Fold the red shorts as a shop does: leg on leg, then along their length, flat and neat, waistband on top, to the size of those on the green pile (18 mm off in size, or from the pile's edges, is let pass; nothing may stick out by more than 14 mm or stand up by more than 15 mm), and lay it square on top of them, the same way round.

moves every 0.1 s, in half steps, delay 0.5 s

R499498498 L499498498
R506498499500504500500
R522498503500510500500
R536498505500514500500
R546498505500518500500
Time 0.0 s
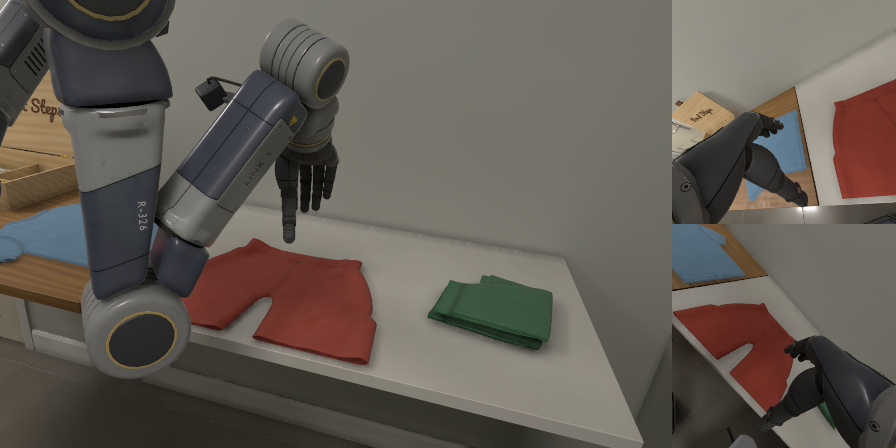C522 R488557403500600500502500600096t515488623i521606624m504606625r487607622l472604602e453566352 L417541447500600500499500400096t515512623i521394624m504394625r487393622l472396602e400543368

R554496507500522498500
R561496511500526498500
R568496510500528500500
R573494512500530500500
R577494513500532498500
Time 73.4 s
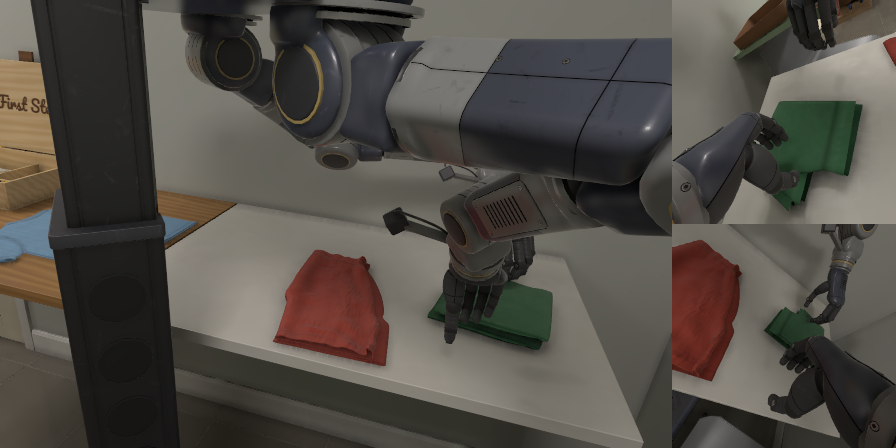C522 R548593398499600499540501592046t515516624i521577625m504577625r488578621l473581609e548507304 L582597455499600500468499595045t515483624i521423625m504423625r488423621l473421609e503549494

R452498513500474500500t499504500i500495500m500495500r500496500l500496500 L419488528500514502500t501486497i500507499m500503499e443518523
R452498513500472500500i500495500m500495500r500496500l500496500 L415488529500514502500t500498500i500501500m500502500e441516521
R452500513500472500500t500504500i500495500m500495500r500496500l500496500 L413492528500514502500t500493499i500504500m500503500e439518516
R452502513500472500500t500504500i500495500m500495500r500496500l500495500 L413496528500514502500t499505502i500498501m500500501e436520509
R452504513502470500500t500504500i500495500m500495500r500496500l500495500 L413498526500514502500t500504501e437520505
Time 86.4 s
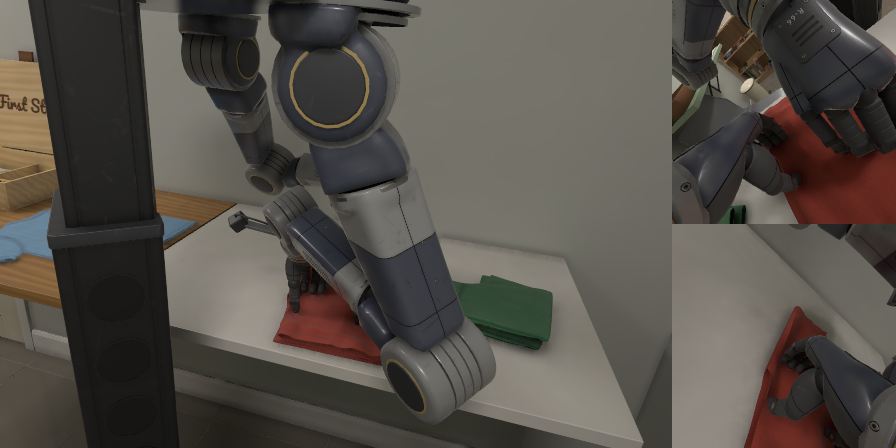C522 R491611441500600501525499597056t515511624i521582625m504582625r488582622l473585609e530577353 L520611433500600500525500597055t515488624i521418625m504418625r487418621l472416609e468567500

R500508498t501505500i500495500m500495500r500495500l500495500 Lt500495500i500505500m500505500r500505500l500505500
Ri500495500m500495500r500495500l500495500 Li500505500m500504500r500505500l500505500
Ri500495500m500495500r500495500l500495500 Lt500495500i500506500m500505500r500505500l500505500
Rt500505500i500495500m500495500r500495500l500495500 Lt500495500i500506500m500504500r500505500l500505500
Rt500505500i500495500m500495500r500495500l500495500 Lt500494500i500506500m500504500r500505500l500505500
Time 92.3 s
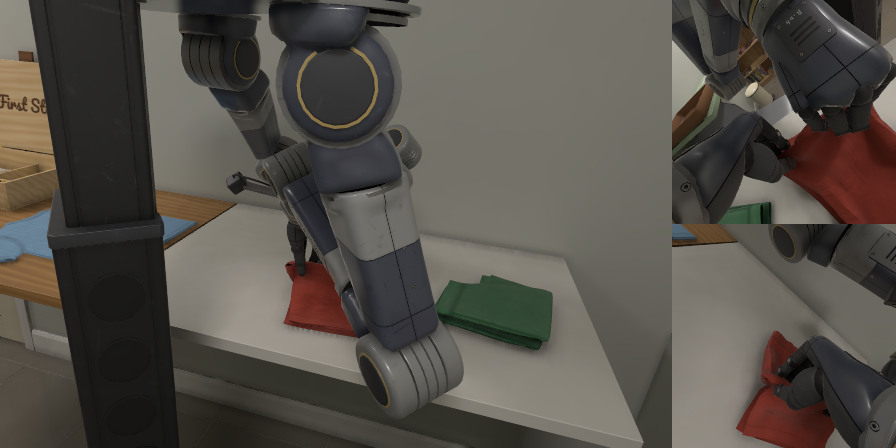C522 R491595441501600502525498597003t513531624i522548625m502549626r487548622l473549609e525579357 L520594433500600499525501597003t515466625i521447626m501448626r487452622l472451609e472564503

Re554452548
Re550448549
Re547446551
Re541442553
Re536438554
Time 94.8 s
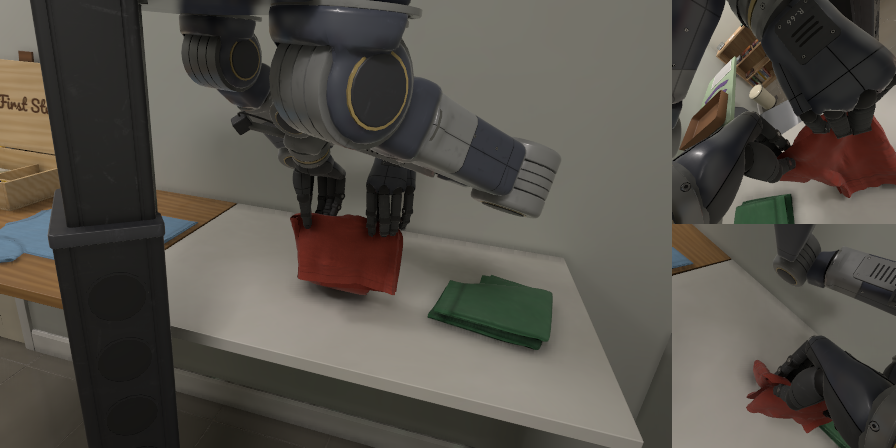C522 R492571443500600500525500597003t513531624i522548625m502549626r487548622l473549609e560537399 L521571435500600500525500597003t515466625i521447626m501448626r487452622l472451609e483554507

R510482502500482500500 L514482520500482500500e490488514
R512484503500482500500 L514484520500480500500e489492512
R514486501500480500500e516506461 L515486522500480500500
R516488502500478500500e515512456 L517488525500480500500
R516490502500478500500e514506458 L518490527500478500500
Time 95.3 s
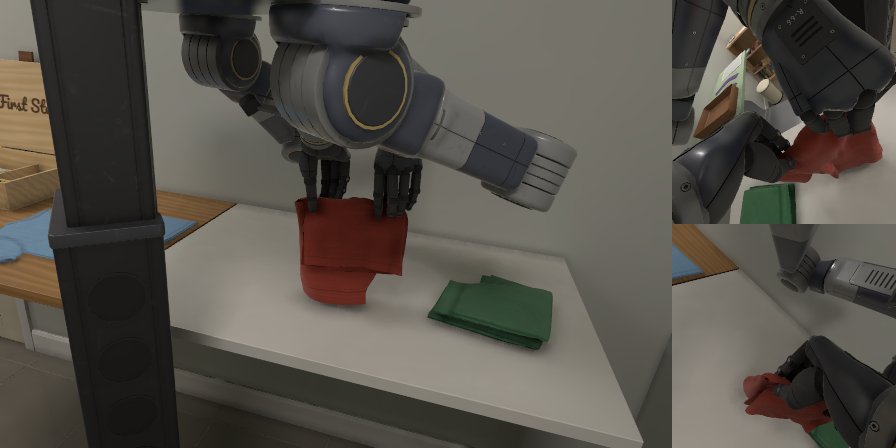C522 R494564444500600500515500599003t513531624i522548625m502549626r487548622l473549609e563533396 L524565440500600500515500599003t515466625i521447626m501448626r487452622l472451609e483551509

R518492500500478500500e515500454 L518490527502476499500
R520494501500476500500e516502450 L518492527502474499500
R522494501500474502500e512502451 L518494527500474500500
R525496500500474502500e509502453 L520496528500474500500
R527498500500474500500 L522498528500472500500
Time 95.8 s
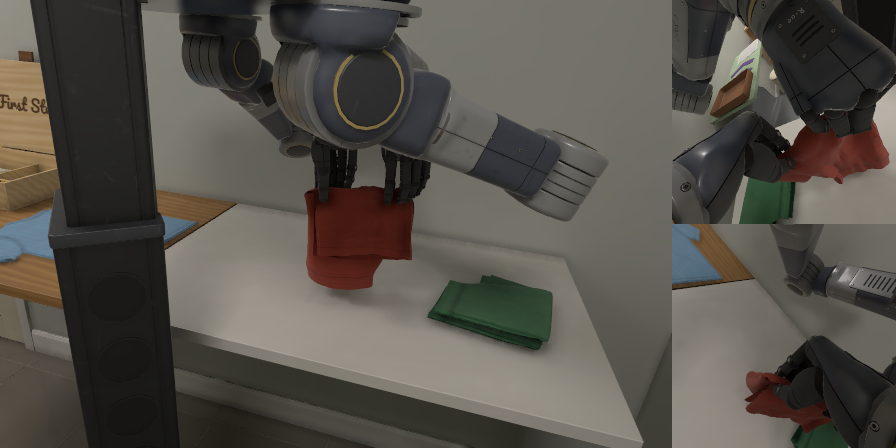C522 R498560445500600500497500600003t514531624i522549625m502549626r487548622l473549609e567533387 L528561446500600499497501600003t515466625i521447626m501448626r487452622l472451609e480549513

R529498499500472500500 L522498528500472500500
R531498499500472500500 L522498528500472498500
R533500500500472500500 L523498526502474499500
R533500498500472500500 L521498526502474500500
R536500496500472500500 L523498524500472500500
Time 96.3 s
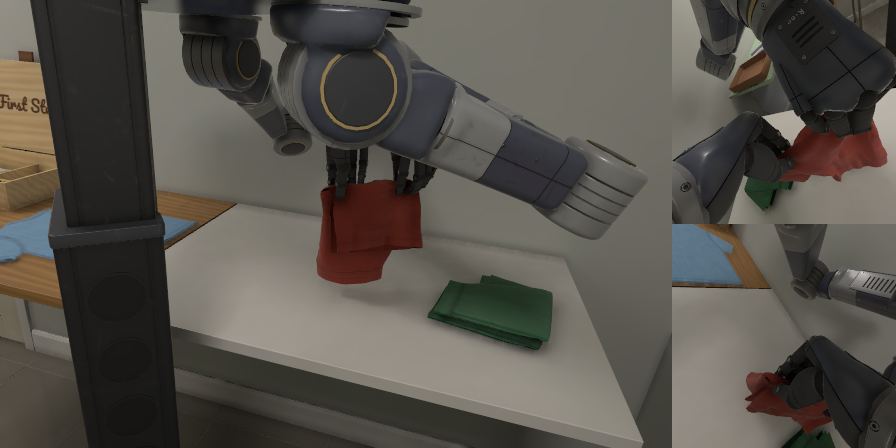C522 R504559446500600500474500597003t514531624i522549625m501549627r487548622l473549609e570533375 L534559454500600500474500596003t514466625i521447626m501448626r487452622l472451609e476549515

R536500496500474500500 L523500522500472498500
R536502496498474500500 L522500522500474498500
R536502496498474500500 L520500521500474500500
R538502497498474500500 L520500519500476500500
R538502497500476500500e503494497 L521500515502476500500e501492504
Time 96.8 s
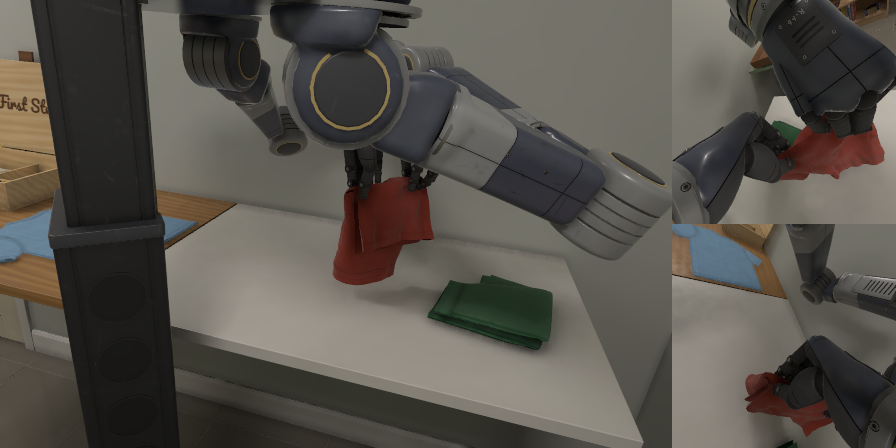C522 R514559447499600500450499587003t515532624i522549625m501550627r487548622l473549609e571534366 L540559462500600500450500587003t514466625i521448626m501448626r487452622l472451609e473549516

R536502494500476498500 L521500513502476500500m504513494e503492505
R536502494499478498500 L521500513500478498500e504496501
R536502494498480500500 L520500511500480498500
R534502494498480500500 L518502509500482500500
R532502493499482498500 L519502507500484500500
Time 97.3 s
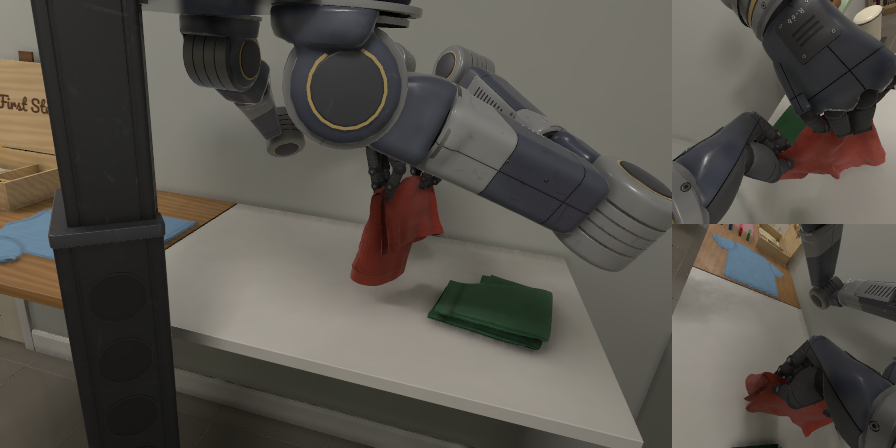C522 R524559447499600500430499572003t515532624i522549625m501550627r487548622l473549609e570535363 L546559468500600499430500572003t514466625i521448626m501448626r487451623l472451609e472550516

R531502493499484498500 L517500504502484500500
R529502493498486500500 L516500502502486500500
R527502492498488500500 L516500502500488500500
R527502492499490498500 L516500502500490498500
R522500493499492498500 L514500501502492499500
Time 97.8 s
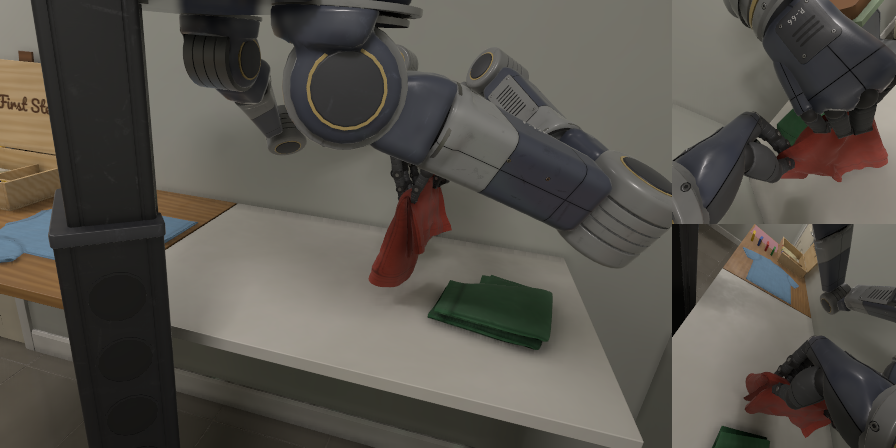C522 R535560446499600501418498557003t516532624i522549625m501550627r487548622l473549609e571534363 L552560471500600499417500556003t514466625i522448626m507447627r487451623l472451609e473549516

hold
R501500496496498499500 L500498498500500500500
R497500495
hold
hold
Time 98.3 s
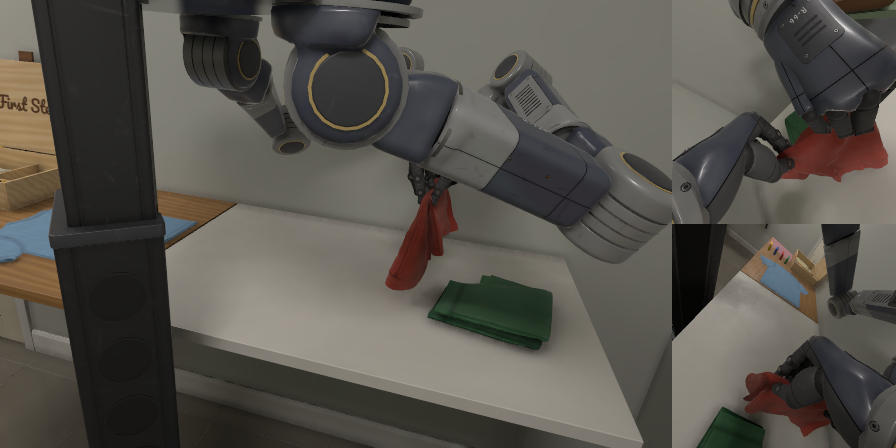C522 R543560446499600501411499546003t516532624i522550625m501550627r487548622l473549609e571533364 L557560472500600499411500545003t514466625i522448626m507447627r487451623l472451609e475548515

hold
hold
hold
hold
hold
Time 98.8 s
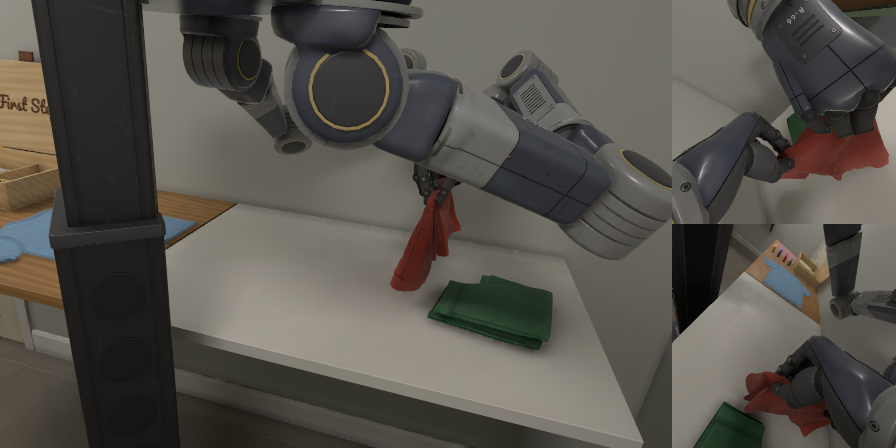C522 R545560445499600501410499544003t516532624i522549625m501550627r487548622l473549609e571533364 L558560472500600500410500544003t514466625i522448626m507447627r487451623l472451609e476548515

hold
hold
hold
hold
hold
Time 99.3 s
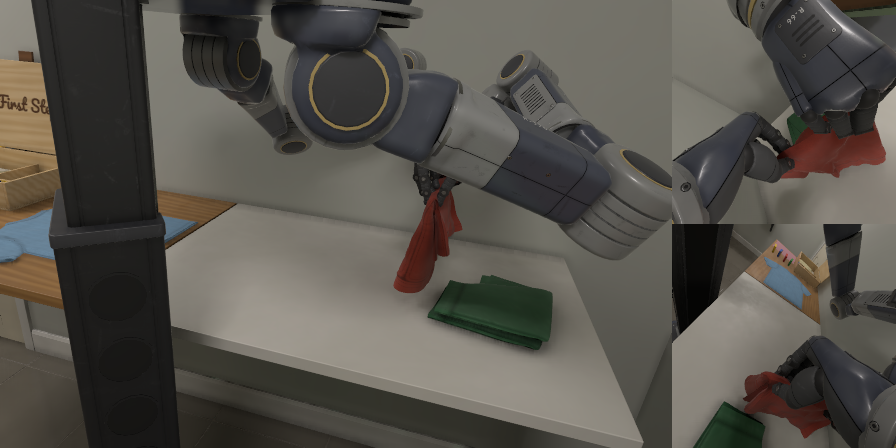C522 R545560445499600501410499544003t516532624i522549625m501550627r487548622l473549609e571533364 L558560472500600500410501544003t514466625i522448626m507447627r487451623l472451609e476548515

hold
hold
hold
hold
R497502495
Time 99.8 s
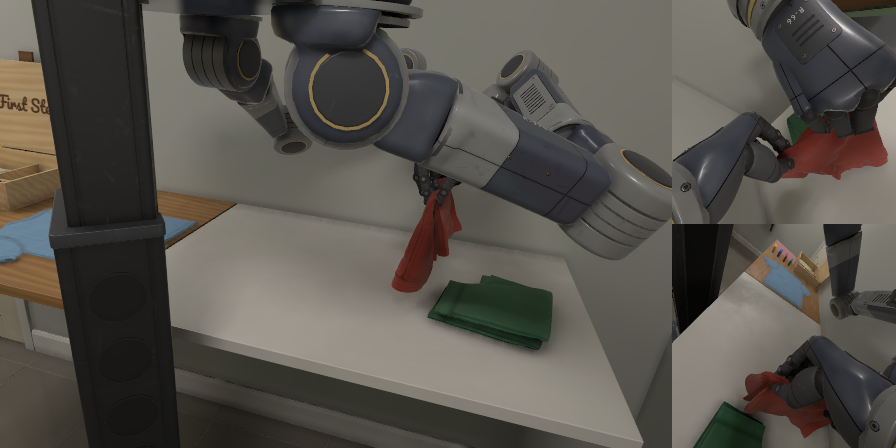C522 R545560445499600501410499544003t516532624i522549625m501550627r487548622l473549609e571533364 L558560472500600500410501544003t514466625i522448626m507447627r487451623l472451609e476548515

R498510493499500498500 L496506499
R498516491499498496500 L496514499
R498520491 L498518500
R498524493 L498520500
R499524494e499502496 L500522498
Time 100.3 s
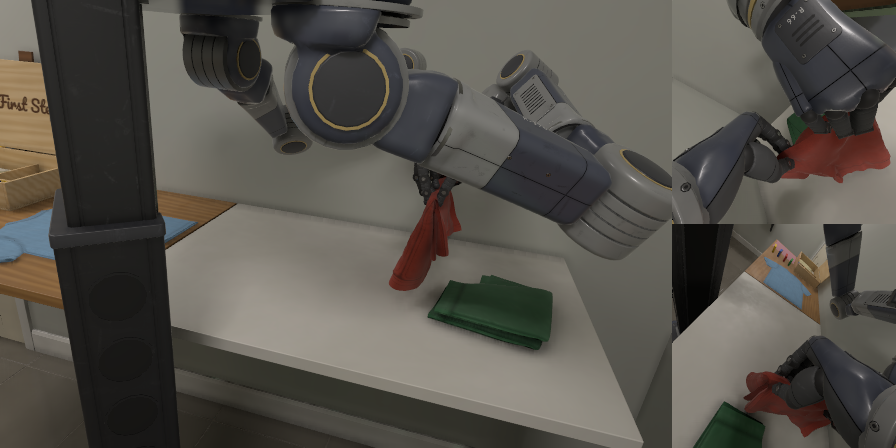C522 R545560445499600501410499544003t516532624i522549625m501550627r487548622l473549609e571533364 L558560472500600500410501544003t514466625i522448626m507447627r487451623l472451609e476548515

R502524492e499502496 L502524499
R504526493 L502524499
R504528493 L503524497
R504530491 L505526497
R507530489 L507528496
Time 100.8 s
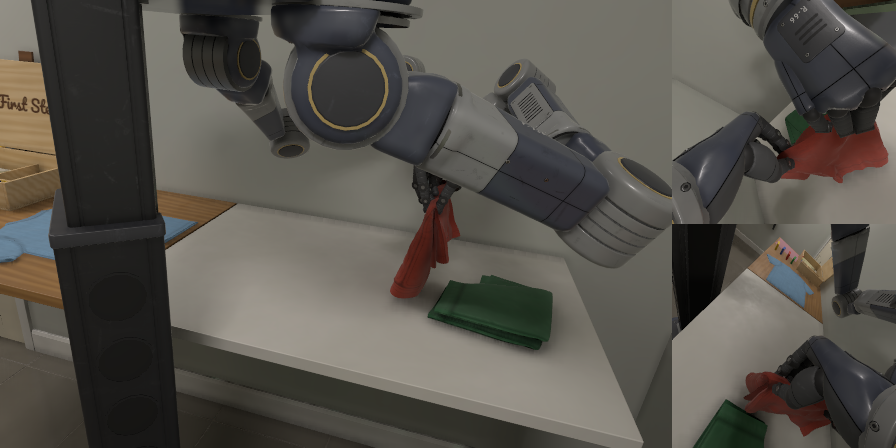C522 R545564445500600501410500543003t516532624i522549625m501550627r487548622l473549609e571535363 L558564472500600500410501544003t514466625i522448626m507447627r487451623l472451609e474550514

R511530488 L512530495e505502495
R513532487 L514530491
R518532486 L516530492502500500500
R520530484496500499500 L519528490
R521526482 L523524489
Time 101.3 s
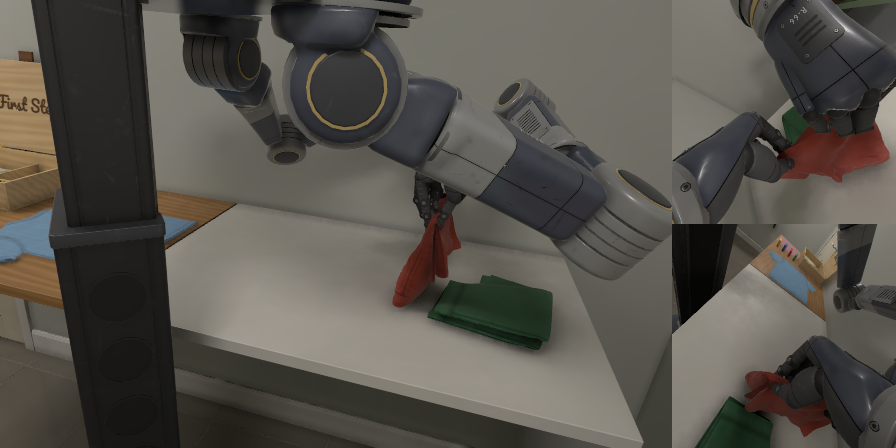C522 R546571444500600501410500543003t516532624i522549625m501550627r487548622l473549609e570538361 L560571471500600500410501544003t514466625i522448626m507447627r487451623l472451609e473554512

R523524483 L526522488
R527522482498500500500 L526520486501502502500
R530518478500500502500 L529516484
R532516477501500504500 L533514483503500505500
R534516477501500504500e498500489 L535514484505500505500
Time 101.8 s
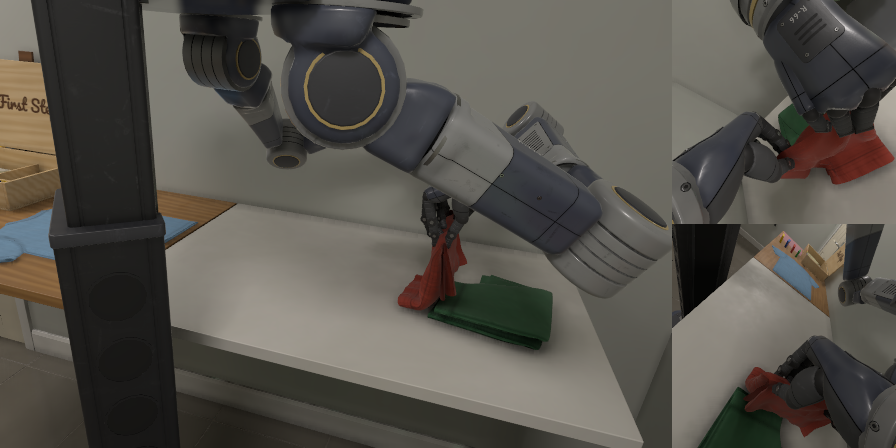C522 R551579442500600501410500543003t516532624i522549625m501550627r487548622l473549609e568541359 L564579469500600500410500543003t514466625i522448626m507447627r487451623l472451609e475555510

R534516477501500506500e500498492 L535512484505500505500
R532514479501500506500 L533512483502500507500
R532514479501500506500 L533512483502500507500
R532514479501500506500 L533512483505500505500
R532514479501500504500 L532512485505502505500
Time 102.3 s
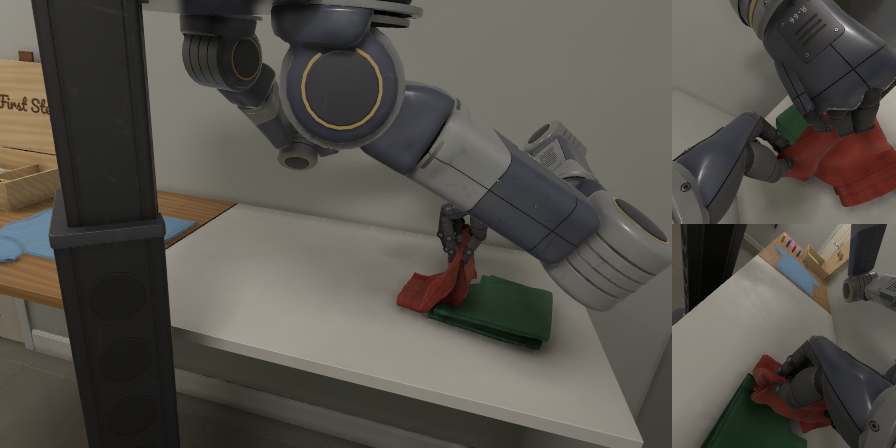C522 R559584438498600502410498543003t516532624i522549625m501550627r487548622l473549609e567543356 L572584465497600501410497544003t514466625i522448626m507447627r487451623l472451609e483554507

R530516478501500504500 L530514485502502507500
R528518480501500506500 L529516484502500507500
R527518482499500506500 L528518486505500505500
R525520481499500504500 L526516488505500505500
R525520483501500504500 L524516487503500505500
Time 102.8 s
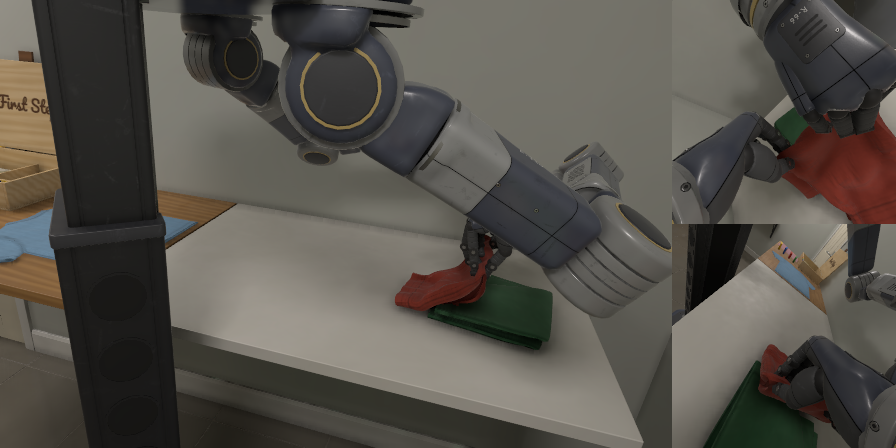C522 R568588433492600505410490543003t516532624i522549625m501550627r487548622l473549609e566544354 L582588461491600504410490543003t514466625i522448626m507447627r487451623l472451609e494550503

R523520483501500506500 L523518489503500505500
R522518485 L523518489503502505500
R520516484499500504500 L521516489503502505500
R520516484499500504500 L519514490503500505500
R518516486499500504500 L519512490
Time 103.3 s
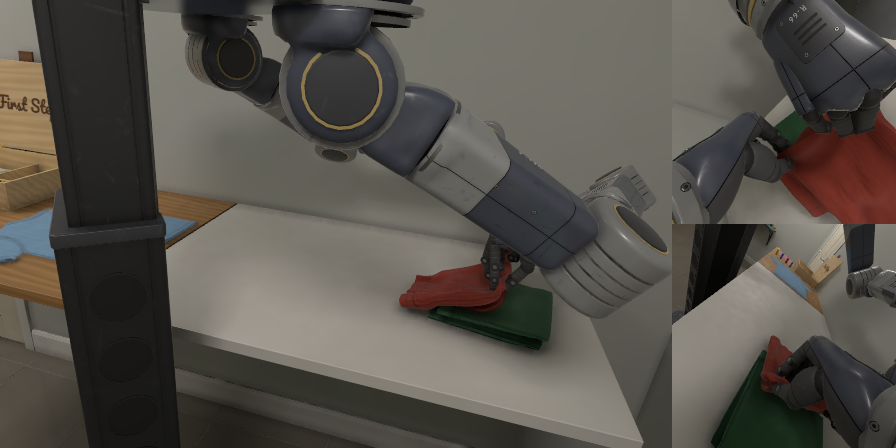C522 R576593429487599508411485543003t516532624i522549625m501550627r487548622l473549609e566544355 L590593457485599507411484543003t514466625i522448626m507447627r487451623l472451609e503546496

R515514487499498504500 L518512492501502502500
R513512487499498504500 L516512492503502505500
R513512487499500504500 L514510493
R513510489 L512508493501500502500
R509508490498500501500 L510508494501500502500
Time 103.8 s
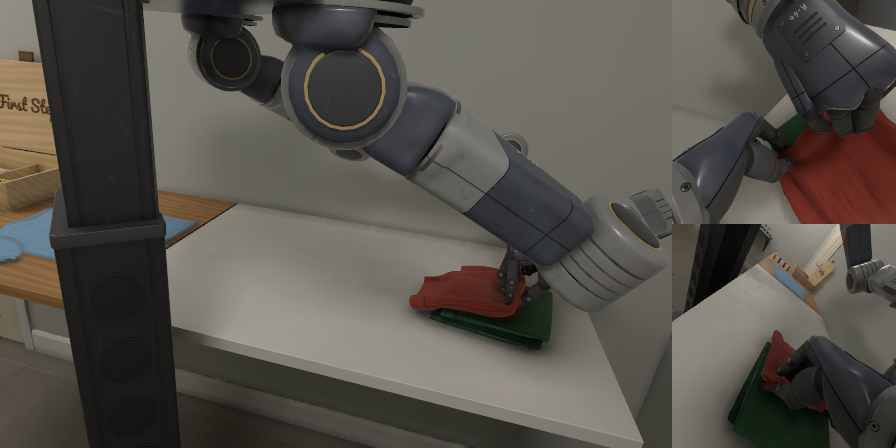C522 R583598426482598510412479543003t516532624i522549625m501550627r487548622l473549609e566544358 L596598454480598509412478542003t514466625i522448626m507447627r487451623l472451609e511543488

R504506491 L505504497
R499502494
hold
hold
R499500496 L498500500
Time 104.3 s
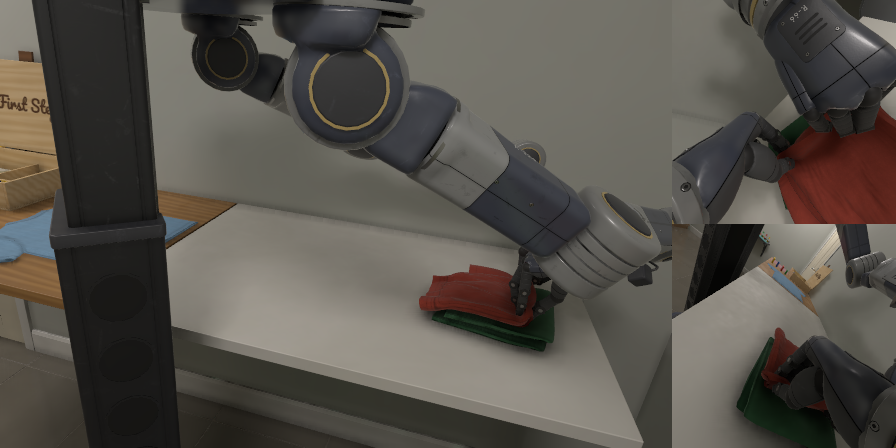C522 R587601424478597512413475542003t516532624i522549625m501550627r487548622l473549609e567543363 L601601451477597511413475542003t514466625i522448626m507447627r487451623l472451609e516540480

R501502494 L500500498
R504502493 L502500499
R504502491 L505502497
R504502491 L505502497
R504504491 L505502497
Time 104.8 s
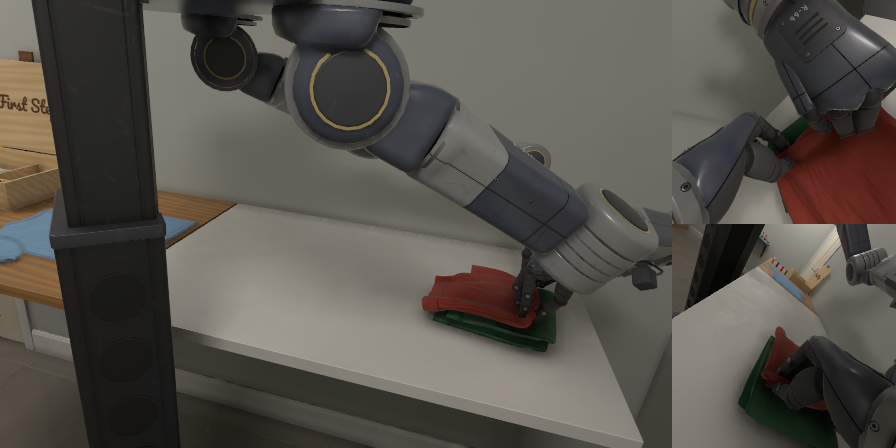C522 R588602424478597512413474542003t515532624i522549625m501550627r487549622l473549609e567543364 L602602451477597511413474542003t514466625i522448626m507447627r487451623l472451609e517539478

R504502491 L505502497
R504502491 L505500497
R504502493 L505500497
R502502492
R499502494 L498500500
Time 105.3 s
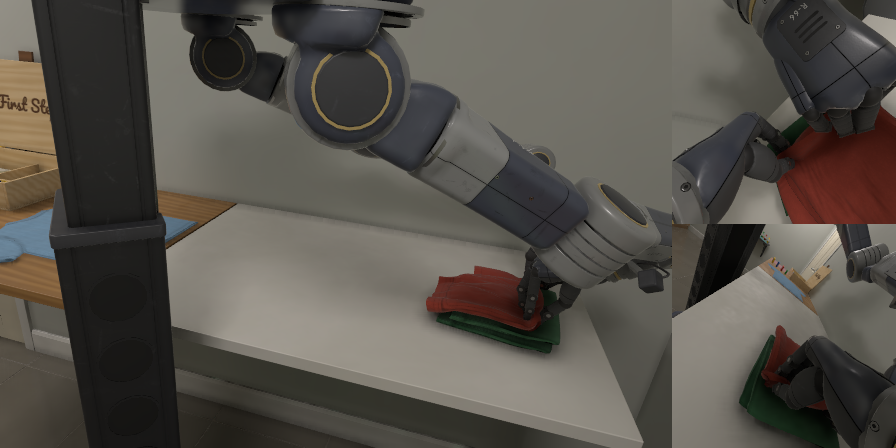C522 R590602423478597512413474542003t515532624i522549625m501550627r487549622l473549609e567542366 L604603450476597511413474542003t514466625i522448626m507447627r487451623l472451609e519538475

hold
hold
hold
hold
hold
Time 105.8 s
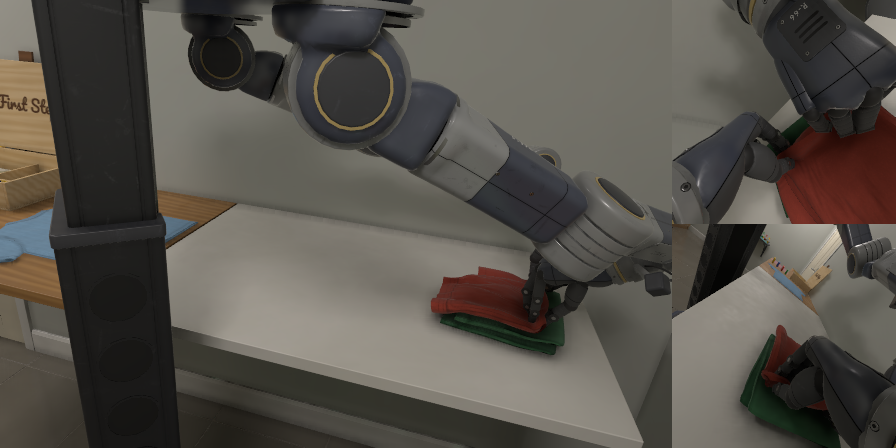C522 R592603422478597512413474542003t515532624i522549625m501550627r487549622l473549609e568541368 L605603449476597511413474542003t514466625i522448626m507447627r487451623l472451609e520536472

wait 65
R493496496 L493496502
R488494497494500501500 L489494503
R488494499 L486492505500502498500
R486492499 L486490507
R485490501496498499500e500496490 L486490507
R484488500e501494488 L486488507499500498500
R484486500497500497500 L484486506
R484486500 L484486508e493498521
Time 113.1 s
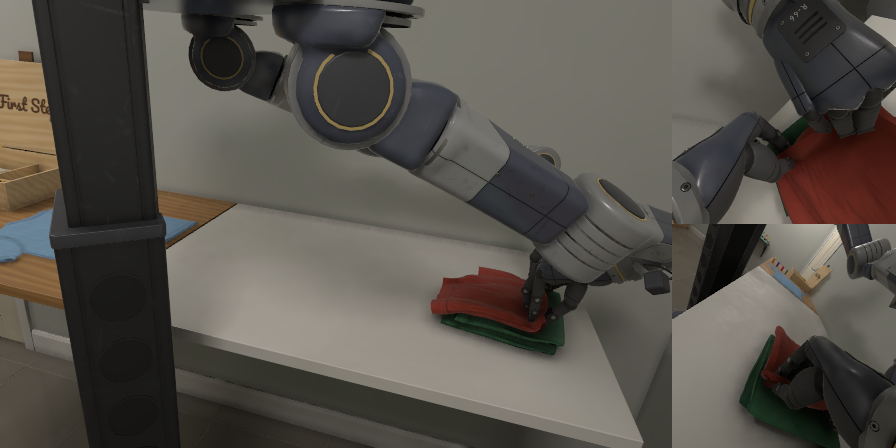C522 R592603422477597511413475542003t515532624i522549625m501550627r487549622l473549609e568541367 L605603449477597511413474542003t514466625i522448626m507447627r487451623l472451609e520537473

R485486501496500499500 L484486508500500498500e492496523
R485484501494500499500 L486482509e491500520
R483484502495500497500 L484482508499502498500e491502520
R483482502 L484480508e491502518
R485482501 L486480507498500500500
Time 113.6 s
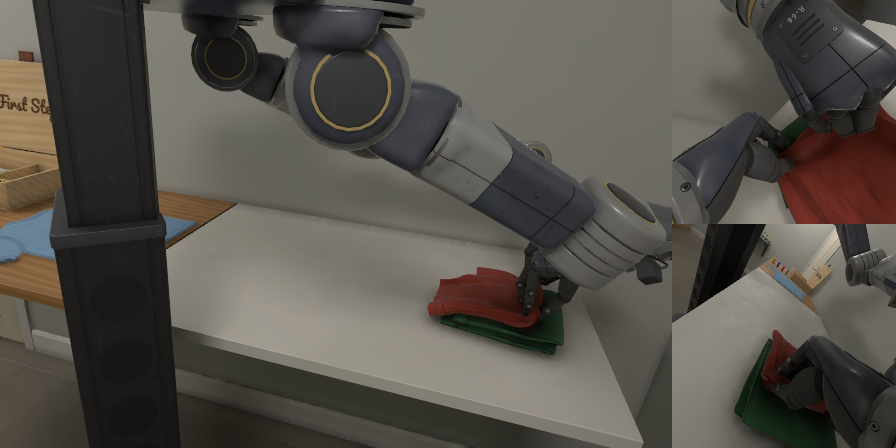C522 R589600423479597511413476542002t515532624i522549625m501550627r487548622l473549609e568541363 L602600450479597510413476542003t514466625i522448626m507447627r487451623l472451609e517539479

R488482499497500497500 L490480506
R495482497 L495482503500500498500
R502484492 L502484500
R506488491494498499500 L507488498499502498500
R511492488 L512490495
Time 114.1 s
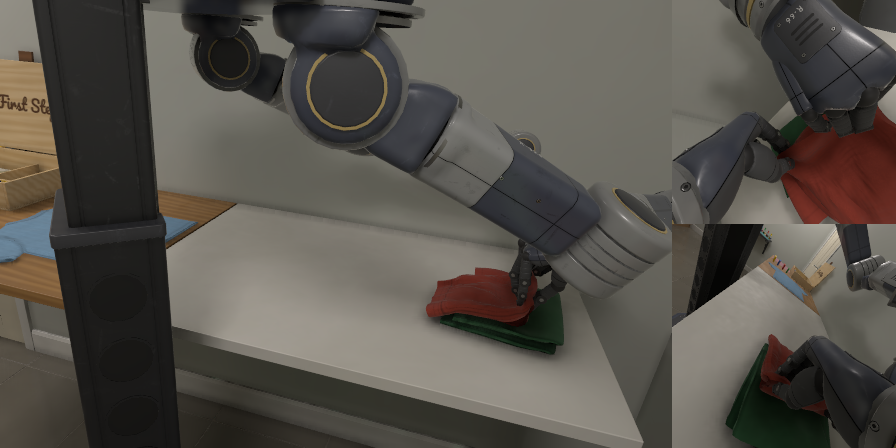C522 R586596425481598509412478543002t515532624i522549625m501550627r487548622l473549609e568541359 L599596452481598510412479543003t514466625i522448626m507447627r487451623l472451609e514539486

R511496488497500497500 L512494495
R509498490 L512496495500500498500
R509498490497500497500 L509496496
R509498490 L507496498499500498500
R506498491 L507498498
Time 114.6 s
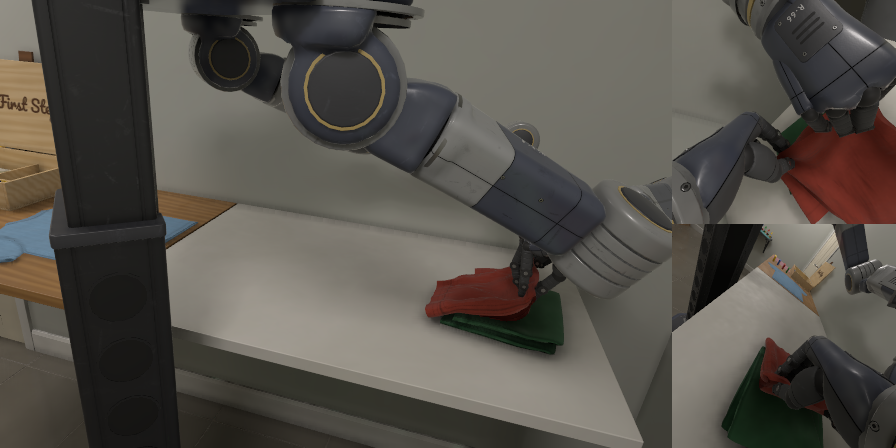C522 R587592424482598509412480543002t515532624i522549625m501550627r487548622l473549609e568540358 L600592452483598509412480543003t514466625i522448626m507447627r487451623l472451609e514539487

R504500493496500499500 L507498498
R502500492
hold
hold
hold
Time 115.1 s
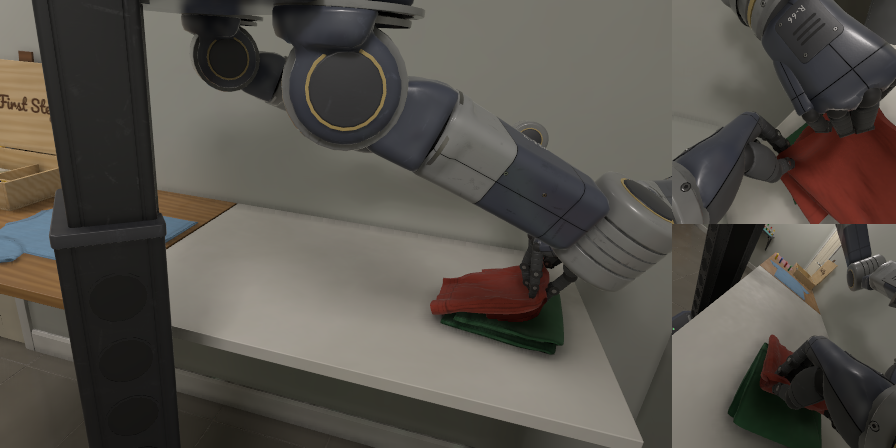C522 R590591423484598508411482543002t515532624i522549625m501550627r487548622l473549609e569538359 L603591450484598508411482543003t514466625i522448626m507447627r487451623l472451609e516537484

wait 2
R497498495496500499500 L500498502500502498500
R499498496495500497500 L501498502
R501496494 L504498501500500498500
R504496493 L504496499499500498500
R506498493494500499500 L504494499499500498500
R506498493495500497500 L506494499
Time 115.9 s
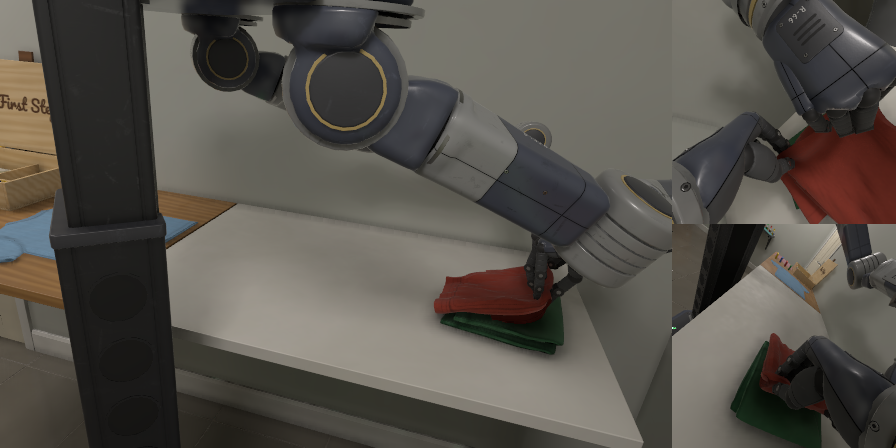C522 R591591422484598508411482543002t515532624i522549625m501550627r487548622l473549609e569538359 L605591449484598508411482543003t514466625i522448626m507447627r487451623l472451609e516537483

R504496493 L506496499500500498500
R504496491497500497500 L504496499
R502496492 L502496499499502498500
R501498494 L502496500
L500498502500500498500
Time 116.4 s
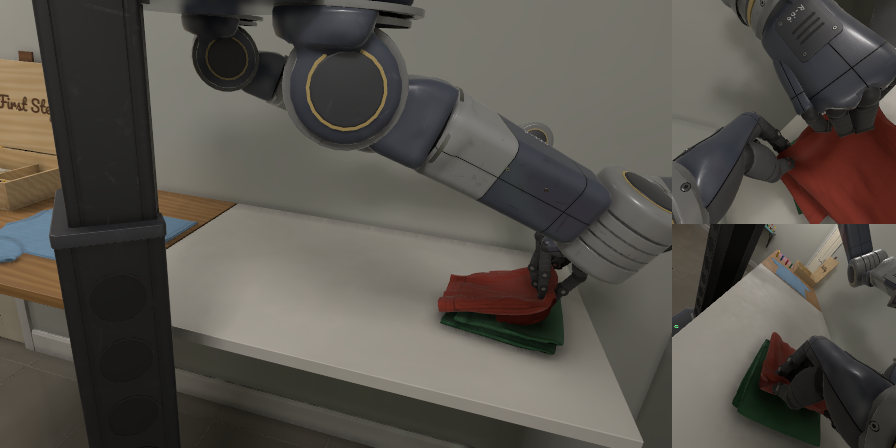C522 R593591422486599507411484543002t515532624i522549625m501550627r487548622l473549609e570537360 L606591449486599507411484543003t514466625i522448626m507447627r487451623l472451609e517536482

R497498495
R495498495496500499500
hold
hold
R495504495 L495502503
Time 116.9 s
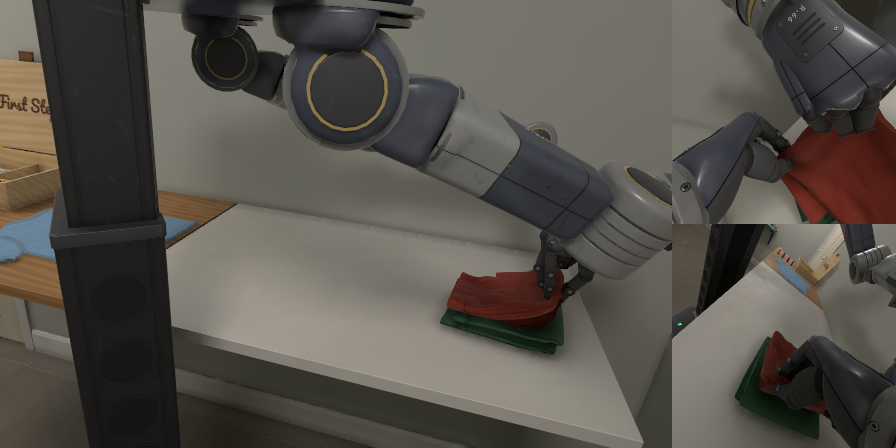C522 R595590421487599506411486543002t515532624i522549625m501550627r487548622l473549609e570536360 L609590448487599506411486544003t514466625i522448626m507447627r487451623l472451609e518536480

R495506495 L496506501
R497510495 L498508501
R497512495 L498510501
R497512495 L496512501
R495512495 L496512501
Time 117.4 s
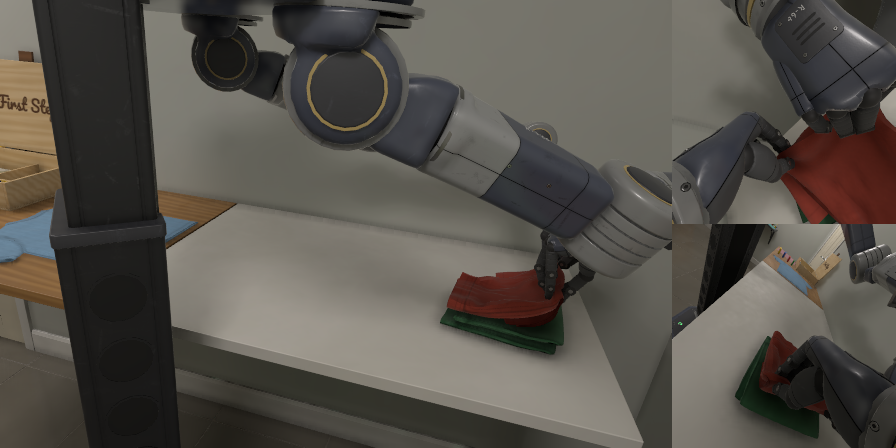C522 R595590421488599506411486543002t515532624i522549625m501550627r487548622l473549609e570536360 L609590448488599506411487543003t514466625i522448626m507447627r487451623l472451609e518536480

R496514493 L498512501
R498516493 L498514501
R497516495 L498514501
R497516495 L498514501500502500500
R497516495 L496514501
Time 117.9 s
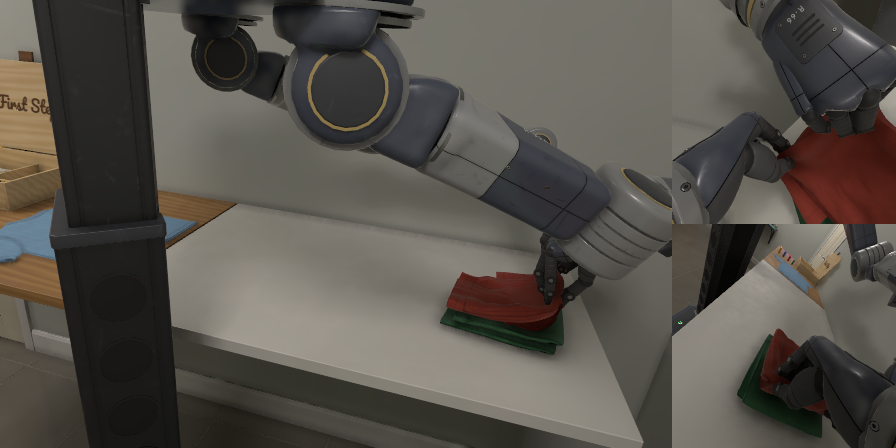C522 R596593420488599506411486544002t515532624i522549625m501550627r487548622l473549609e570536361 L609593448488599506411486543003t514466625i522448626m507447627r487451623l472451609e518537479

R495516495 L496514501
R495514495 L498514501
R498514493 L498514501
R498514493 L496512501
R495512495 L495512503
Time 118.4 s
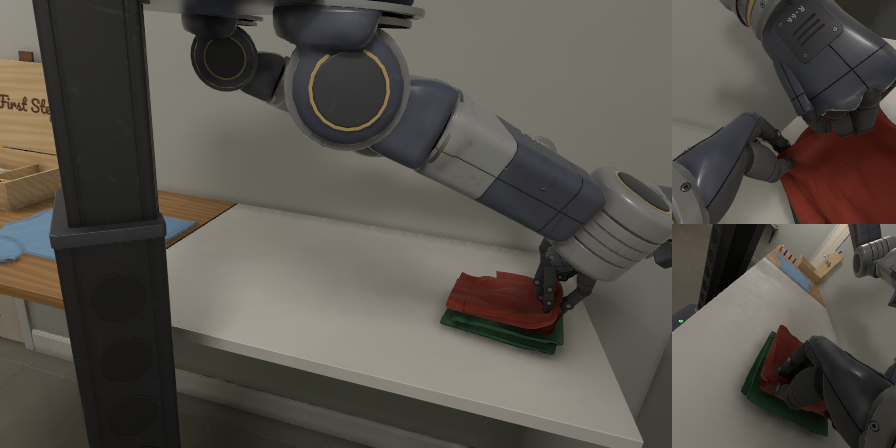C522 R596597420488599506411486543002t515532624i522549625m501550627r487548622l473549609e569538363 L609597447488599506411486543003t514466625i522448626m507447627r487451623l472451609e518538477

R495510495 L495510503
R495508495 L495510503
R495506495
L495504503500500502500
hold
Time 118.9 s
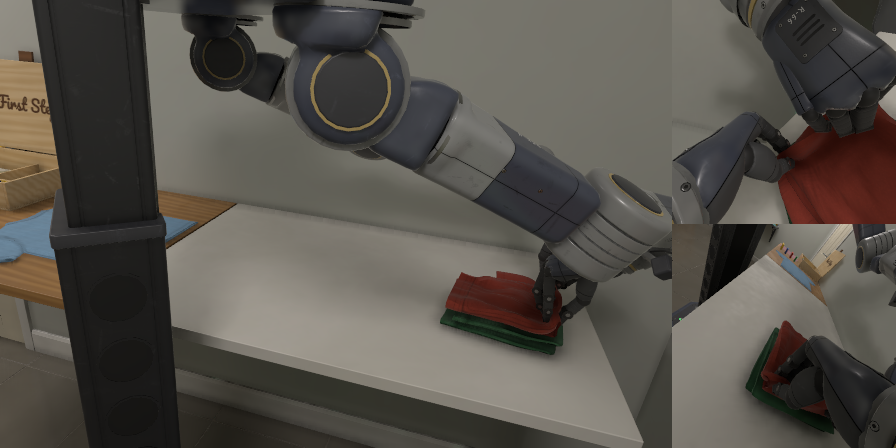C522 R597601420488599506411486544002t515532624i522549625m501550627r487548622l473549609e569539364 L610601447488599506411487544003t514466625i522448626m507447627r487451623l472451609e518539475

hold
R496498501500500500500 L496498501500500500500
hold
hold
hold
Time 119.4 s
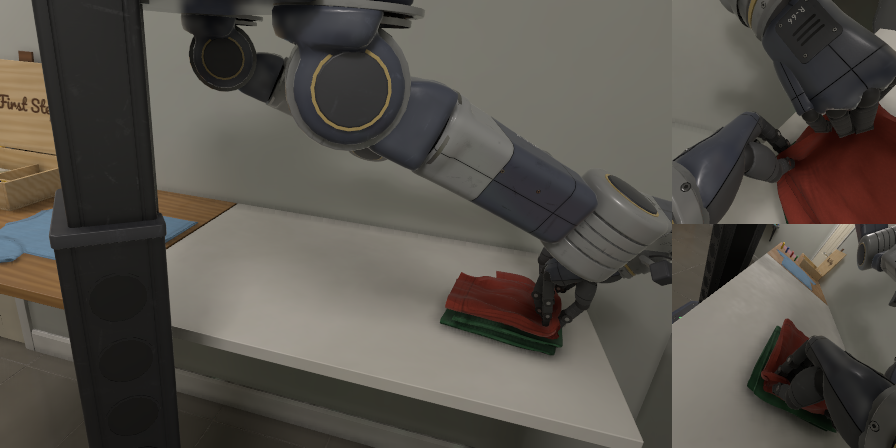C522 R597602420488599506411487543002t515532624i522549625m501550627r487548622l473549609e569539365 L610602447488599506411486544003t514466625i522448626m507447627r487451623l472451609e519539474

R496498501500500500500 L496498501
hold
hold
R496498499
Rt504539482 Lt506460480
Rt503534485i497482491m503490494r500502500l499503500 Lt505465484i498520491m498511493r500499499l499497500
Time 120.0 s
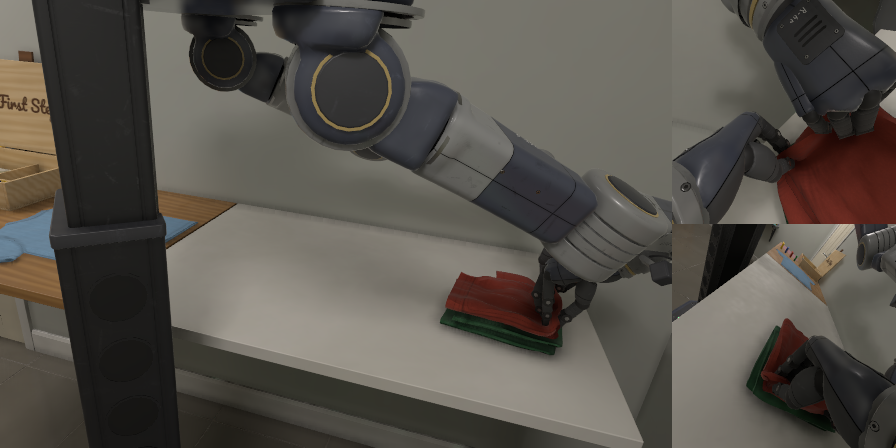C522 R597602420488599507411486543002t516532624i522549625m501550627r487548622l473549609e569539365 L610602447487599506411486543003t514466625i522448626m507447627r487451623l472451609e519538474

Rt501515495i499500498m502504498r499510501l496512501 Lt502486495i499502498m497497498r500492500l498489501
Rt500493500i500519500m501517499r499525502l498520501 Lt501509500i500485501m498483499r499476501l499477501
Rt500486501i499522500m502522499r499521501l501523500 Lt501517500i501481500m499485499r499478499l501477500
Rt499482501i499521499m502519499r501512499 Lt501519500i500481499m499484499r501483499
Ri499511500r501507498l502508499 Lt500511500r502494498l502493499
Rt500497500i500503500m501503500r501504499l501503499 Lt500502500i500496499m500496500l501497499
Ri500499500
Rt500502500 Li500501500
hold
